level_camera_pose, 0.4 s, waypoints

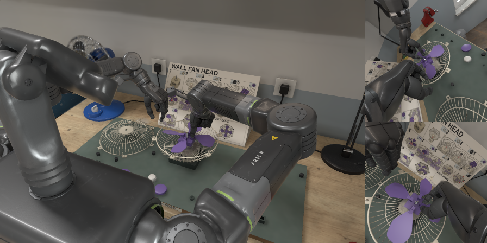R 37 571 786, -19 98 -8, 32 14 94, 0, tips 15 35 124, 16 55 126, 6 45 63, -10 43 56, -22 41 51. L -102 542 851, 0 100 -1, -91 1 42, 11, tips 15 -28 124, 15 -66 126, 6 -44 74, -10 -40 66, -22 -39 59. Base. Camera 714, 0 55 83, 100 1 0
R509643446481598492532514594000t500500500i500500500m500500500r500500500l500500500 L475636463500600499409501542011t500500500i500500500m500500500r500500500l500500500 B500500500

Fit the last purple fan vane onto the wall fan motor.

R510643447485599493530511595000t503515495i503484494l501499500 Li500501500r500500499
